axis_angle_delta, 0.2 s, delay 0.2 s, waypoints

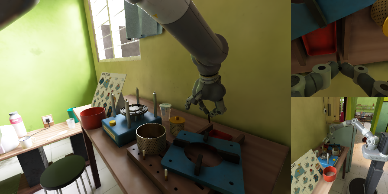R 795 -265 158, 44 9 -90, 19 96 19, 0, tips 0 -12 175, 30 94 177, 0 11 177, -30 95 176. Base. Camera 233 -449 400, 67 69 -28, 70 -71 -7

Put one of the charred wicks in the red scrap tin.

position: 1.4 -4.2 -3.9; rotation: -0.47 -0.75 -0.48 0.4; thumb: 0.0 2.6 -1.4; index: 0.0 -0.1 0.1; middle: 0.0 -4.1 -2.7; ring: 0.0 -0.1 0.1
base: 0.0 0.0 0.0
